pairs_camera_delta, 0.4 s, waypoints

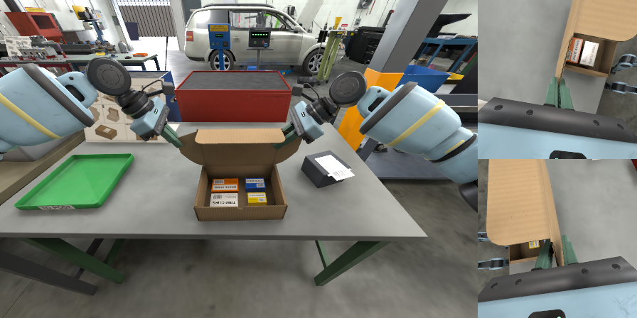R 117 -52 487, -65 51 57, -3 -76 65, 19. L -182 -50 476, 42 57 71, 6 76 -65, 2. Base. Head 0 41. Camera 474, 0 -75 -66

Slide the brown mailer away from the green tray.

R: position x=+32 y=-3 z=-1 rotation rx=+0.3 ry=+5.4 rz=-4.2 | L: position x=+0 y=+0 z=+0 rotation rx=+0.2 ry=+0.1 rz=+0.0 grip=-2
